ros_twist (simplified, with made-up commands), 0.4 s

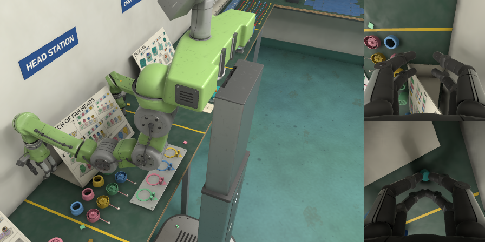R 590 -291 23, 1 0 -100, 88 -47 1, 8, tips 19 -9 145, 18 15 145, -18 6 145, -18 -4 145. L 559 287 183, 0 0 -100, 100 0 0, 30, tips 18 23 146, 18 -23 147, -18 -23 147, -18 23 146. Base. Camera -284 880 1197, 30 -71 -64, -91 -41 3

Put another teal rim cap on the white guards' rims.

right_twist: {linear: {x: 0.000, y: 0.000, z: 0.000}, angular: {x: 0.00, y: 0.00, z: 0.00}}
right_gripper: {position: 0.000}
right_thumb: {thumb_x: 0.000, thumb_y: -0.013, thumb_z: 0.011}
right_index: {index_x: 0.000, index_y: 0.017, index_z: 0.014}
right_middle: {middle_x: 0.000, middle_y: 0.017, middle_z: 0.015}
right_ring: {ring_x: 0.000, ring_y: -0.016, ring_z: 0.017}
left_twist: {linear: {x: 0.000, y: 0.000, z: 0.000}, angular: {x: 0.00, y: 0.00, z: 0.00}}
left_gripper: {position: 0.030}
left_thumb: {thumb_x: 0.000, thumb_y: 0.000, thumb_z: 0.000}
left_index: {index_x: 0.000, index_y: 0.000, index_z: 0.000}
left_middle: {middle_x: 0.000, middle_y: 0.000, middle_z: 0.000}
left_ring: {ring_x: 0.000, ring_y: 0.000, ring_z: 0.000}
cmd_vel: {linear: {x: 0.000, y: 0.000}, angular: {z: 0.000}}
